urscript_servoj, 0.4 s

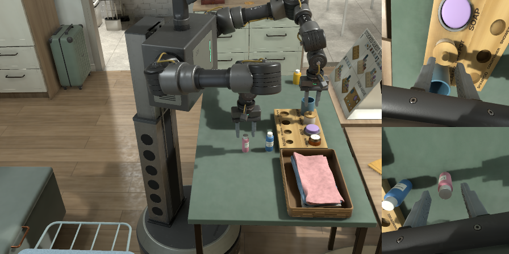R joints 101 7 -108 135 -71 -4 -77, 334 -87 89, 0 0 -100, -92 -39 0, 51. L joints 106 18 -115 93 -69 14 92, 554 163 124, 0 0 -100, -95 -31 0, 34. Torso joints 727. Base. Camera 696 -1444 1081, -34 76 -56, 93 37 -6
servoj([1.7586, 0.1227, -1.8865, 2.3535, -1.2326, -0.0651, -1.3522]) # right
rq_move(137) # right
servoj([1.8442, 0.3225, -2.0035, 1.6252, -1.2107, 0.2405, 1.6013]) # left
rq_move(177) # left
set_torso([0.727])
set_base([0.000, 0.000, 0.0000])

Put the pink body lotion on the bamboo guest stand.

servoj([1.7032, 0.1137, -1.9212, 2.3248, -1.2351, -0.1245, -1.3749]) # right
rq_move(144) # right
servoj([1.8958, 0.3950, -2.0152, 1.6804, -1.2219, 0.2628, 1.5197]) # left
rq_move(172) # left
set_base([0.000, 0.000, -0.0003])
